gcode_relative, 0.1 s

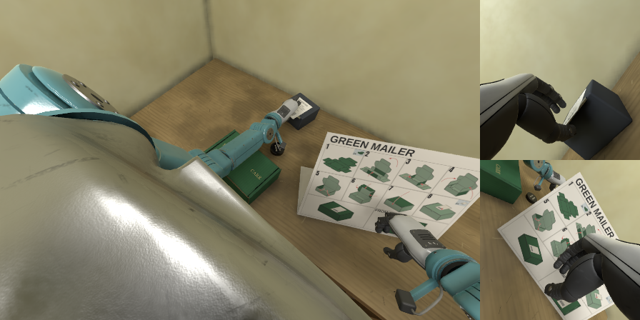R 370 -149 176, 12 -10 -99, 74 67 2, 30, tips 15 24 125, 21 69 125, 4 70 125. L 635 303 88, 71 24 -66, -70 10 -71, 34, tips 16 -22 125, 21 -71 126, 4 -71 125. Base. Head 45 60. Camera 83 47 658, 36 36 -86, 71 -71 0

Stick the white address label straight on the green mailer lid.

T1 G91 G1 X0.0 Y0.0 Z0.0 A0.0 B0.0 C0.0 S29.8
T2 G91 G1 X0.0 Y0.0 Z0.0 A0.0 B0.0 C0.0 S25.3
T2 M100 (thumb) 0.0 -3.0 0.0
T2 M100 (index) 0.0 2.0 0.0
T2 M100 (middle) 0.0 2.0 0.0
